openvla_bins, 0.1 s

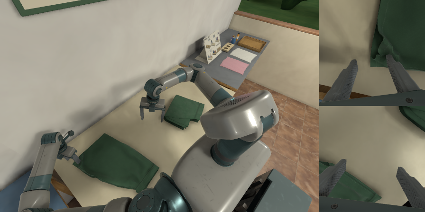R -45 80 895, -6 66 75, 99 11 -2, 109. L -537 336 890, -6 66 75, 96 23 -13, 62. Base. Camera 955, 5 -66 -75

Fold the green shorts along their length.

128 128 128 128 128 128 217 131 122 119 127 131 132 146 128 128 128
